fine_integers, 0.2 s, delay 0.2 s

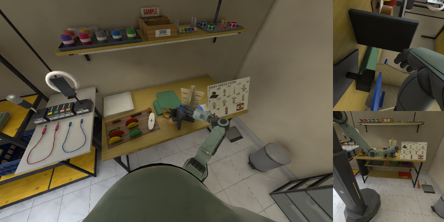R 655 -354 935, 87 -18 -45, 26 96 12, 115, tips 20 -37 132, 27 148 134, 5 149 134, -16 148 130. Base. Head -10 49. Camera 107 -14 1629, 64 -11 -76, -17 -99 0
65478,-35372,93507,3447,20089,-386,11520,1952,-3671,13157,2715,14803,13351,529,14873,13372,-1576,14778,13041,0,0,0,-1734,8594

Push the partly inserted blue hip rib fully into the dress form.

67071,-35611,92732,3309,20020,-190,11520,1937,-3392,13537,2713,14298,13668,530,14470,13699,-1570,14442,13348,-4,0,-4,-1734,8595
